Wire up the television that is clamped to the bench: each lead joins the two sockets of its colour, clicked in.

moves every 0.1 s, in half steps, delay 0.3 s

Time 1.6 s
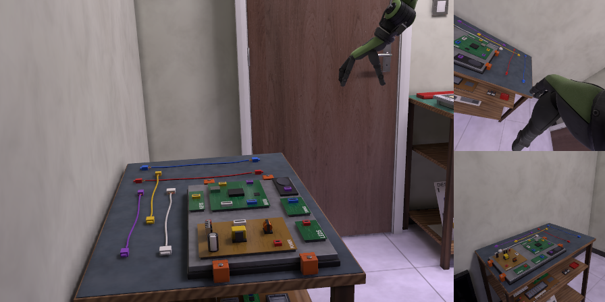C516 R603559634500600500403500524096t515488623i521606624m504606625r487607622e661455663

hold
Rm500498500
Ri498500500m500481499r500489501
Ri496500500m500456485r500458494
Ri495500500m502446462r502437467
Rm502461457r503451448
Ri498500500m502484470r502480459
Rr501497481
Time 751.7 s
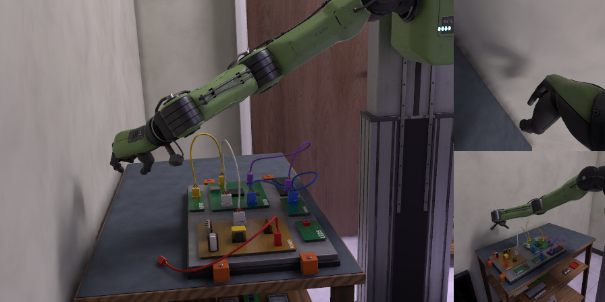C516 R444585518485575565401484496021t515522624i515572626m506543574r490540566e518537548

B500500510
B500500526
R502500496 B500500544
B500500558
B500500566
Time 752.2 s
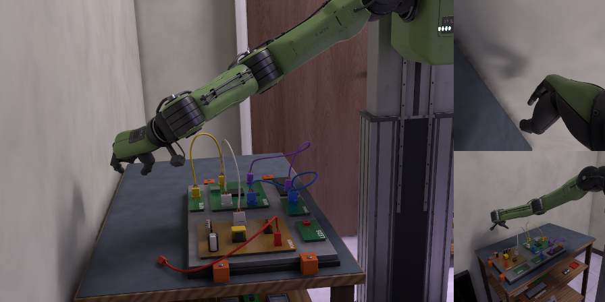C516 R445585513483575564402483493021t515522624i515572626m506543574r490540566e519537544

R504498498 B500500569
B500500565
B500500554
R498500502 B500500539
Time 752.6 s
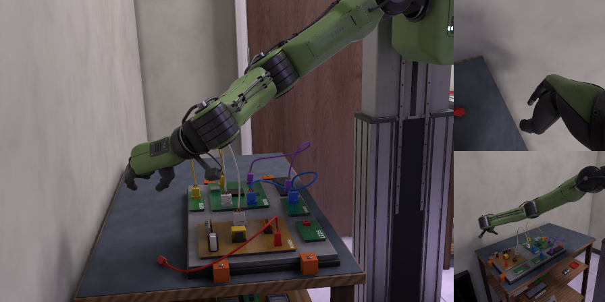C516 R462585480471575560405483475021t515522624i515572626m506543574r490540566e528537524

B500500521
R496500504
R496500504
hold
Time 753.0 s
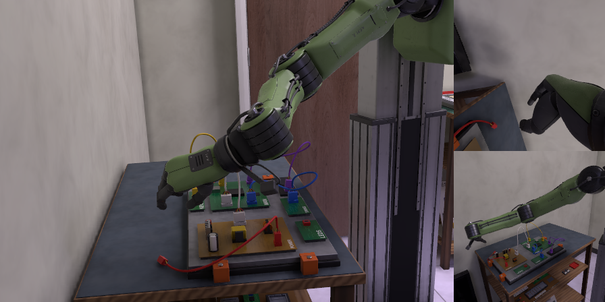C516 R476585460464575556408483463021t515522624i515572626m506543574r490540566e537537512

hold
hold
R489494507504502496500
R476488515511504493500
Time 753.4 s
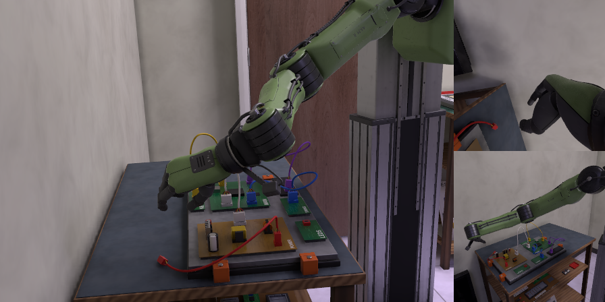C516 R475585460464575556408483464021t515522624i515572626m506543574r490540566e536537512

R459478525518506486500
R450472534522506482500
R456474533518504482500
R471482525512502487500
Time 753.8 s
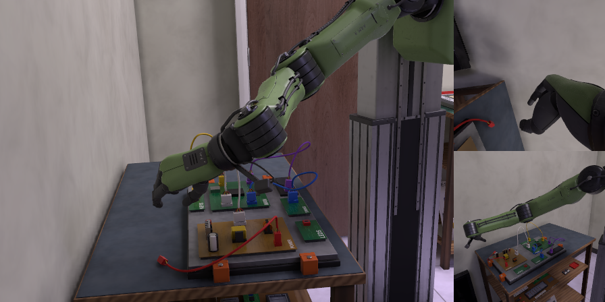C516 R472583463468573561407488465021t515522624i515572626m506543574r490540566e537536511

R486492515
hold
hold
R500498500
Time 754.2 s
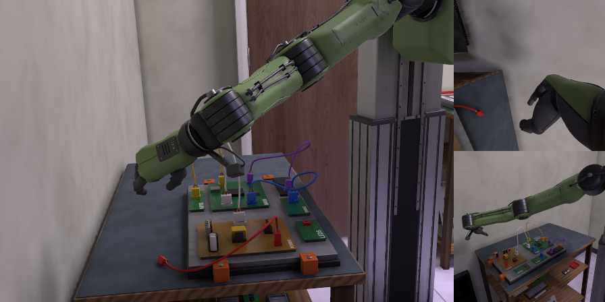C516 R465579469478569569406503467021t515522624i515572626m506543574r490540566e537530506

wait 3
R500498498
hold
R502498500
hold
hold
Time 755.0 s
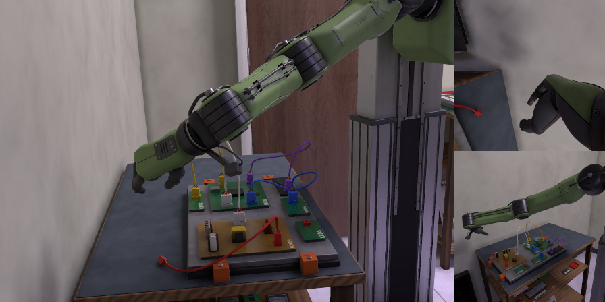C516 R464578469478568569406503467021t515522624i515572626m506543574r490540566e537529506

R500502500
R500512500e500512500
R500528500e500528500
R500542500e500542500
R500552500e502548500
R500554500e502550500
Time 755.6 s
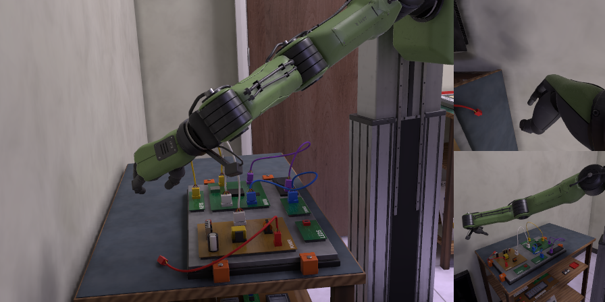C516 R464580469478569569406503467021t515522624i515572626m506543574r490540566e537532506

R500552500e502548500
R500548500502500500500e500546500
R500548500e500546500
R500546498e500546500
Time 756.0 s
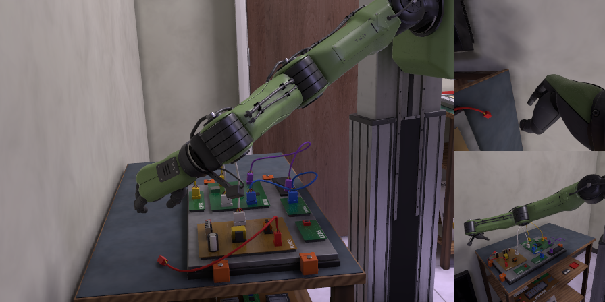C516 R464589469477569569406503467021t515522624i515572626m506543574r490540566e537540506

R500546498e500546500
R500546498e500546500
R500546500e500546500
R500538500e498542500
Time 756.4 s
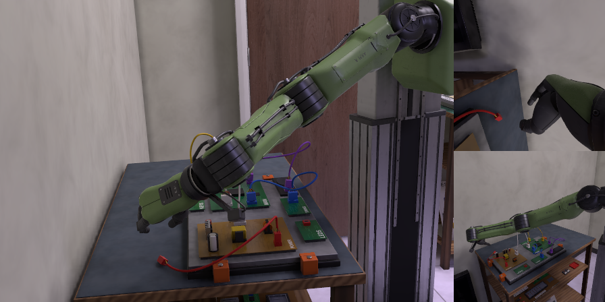C516 R464601469477568569406503466021t515522624i515572626m506543574r490540566e537552506

R500524498e498530500
hold
hold
hold
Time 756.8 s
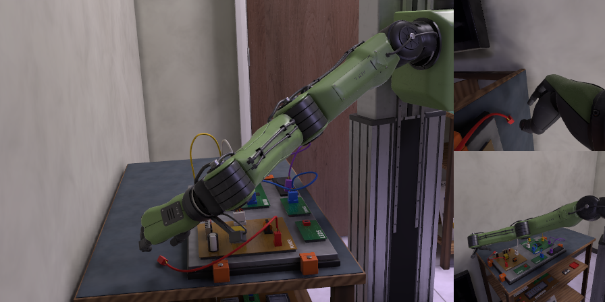C516 R464610469477568570406503467021t515522624i515572626m506543574r490540566e537561506

hold
hold
R497512510502500500500
R496522518504500502500
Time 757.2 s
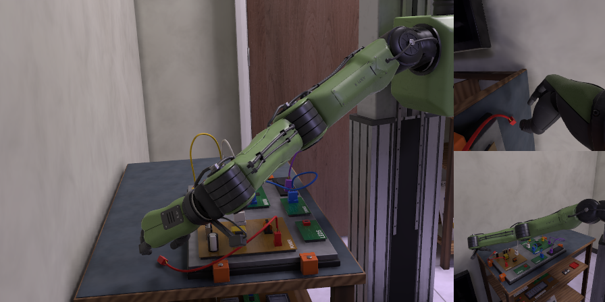C516 R464610469477568570406503467021t515522624i515572626m506543574r490540566e537561506

R495534524506500503500
R495538526506500503500
R495538526506500503500
R495532524504498502500
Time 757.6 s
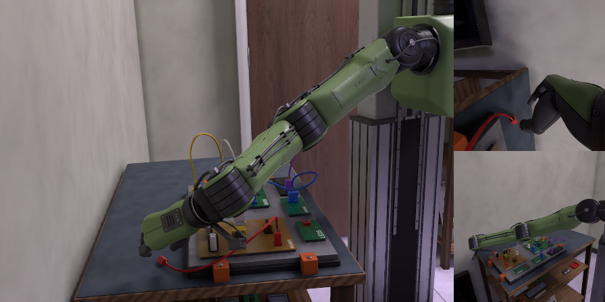C516 R464613471477567571406503467021t515522624i515572626m506543574r490540566e537563507

R496524518
R496518514
R497510508500500500500
R500506504
